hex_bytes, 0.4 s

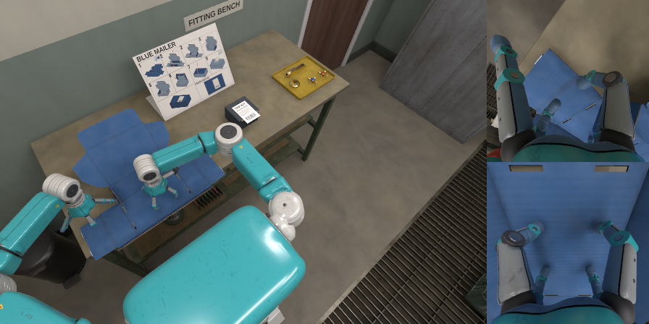R -290 966 426, 0 100 0, -11 0 -99, 92, tips 0 -53 123, 53 0 123, 0 53 123, -53 0 123. L -515 923 324, -5 100 -5, -63 0 78, 36, tips 0 25 112, 92 0 112, 0 -24 111, -92 0 112. Base. Camera 1820, 3 85 52, 100 -3 0

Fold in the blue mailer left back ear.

8008008008008008004448008008008008008008008008008008008006448C0845800800800B6A8008008008008008008008008007EA8007DF800800800
